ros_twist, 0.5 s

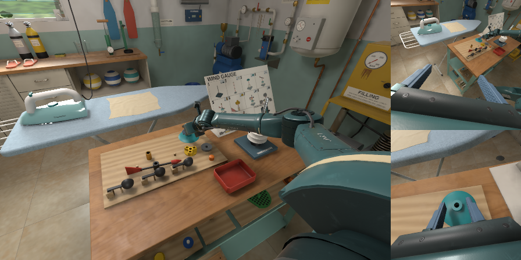R 665 -409 52, 72 -6 -69, -8 -100 1, 47. L 371 389 390, 57 -62 -53, -77 -63 -9, 110. Base. Head -35 36. Camera 102 -50 533, 67 -46 -58, -57 -82 0

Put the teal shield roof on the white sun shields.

right_twist: {linear: {x: 0.008, y: -0.001, z: -0.031}, angular: {x: 0.00, y: 0.00, z: 0.00}}
right_gripper: {position: 0.047}
left_twist: {linear: {x: 0.000, y: 0.000, z: 0.000}, angular: {x: 0.00, y: 0.00, z: 0.00}}
left_gripper: {position: 0.110}
cmd_vel: {linear: {x: 0.000, y: 0.000}, angular: {z: 0.000}}
head: {pan: 0.00, tilt: 0.00}
